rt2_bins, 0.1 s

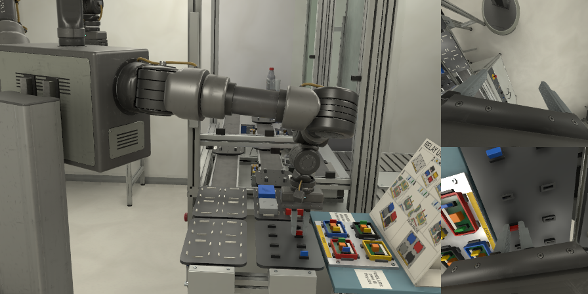R 394 -482 38, 0 0 -100, -49 87 0, 18. L 375 292 437, 0 0 -100, 0 100 0, 110. Base. Camera -732 -928 598, 82 51 -26, 54 -84 2

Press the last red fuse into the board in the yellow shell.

0 128 128 131 128 128 128 255 128 128 128 128 128 128 0 128 128 128
